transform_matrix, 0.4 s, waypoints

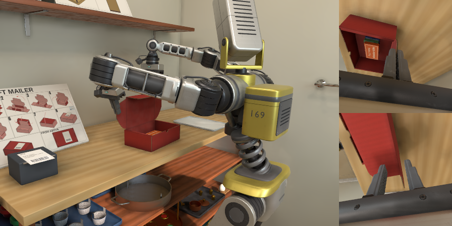R 545 -80 1110, 0 2 -100, 99 12 0, 34. L 524 159 1030, 4 -37 -93, 99 12 0, 2. Base. Camera -361 889 1274, 62 -76 -21, -77 -63 3
right matrix: -0.116 0.993 -0.002 0.545 0.993 0.116 0.020 -0.080 0.020 0.001 -1.000 1.110; gripper: 0.034
left matrix: -0.108 0.993 0.044 0.524 0.921 0.116 -0.372 0.159 -0.375 0.001 -0.927 1.030; gripper: 0.002
base: 0.000 0.000 0.000

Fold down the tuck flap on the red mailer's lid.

right matrix: -0.111 0.993 -0.037 0.559 0.954 0.117 0.278 -0.167 0.280 -0.005 -0.960 1.088
left matrix: -0.107 0.993 0.043 0.524 0.921 0.115 -0.371 0.158 -0.373 0.000 -0.928 1.028; gripper: 0.000
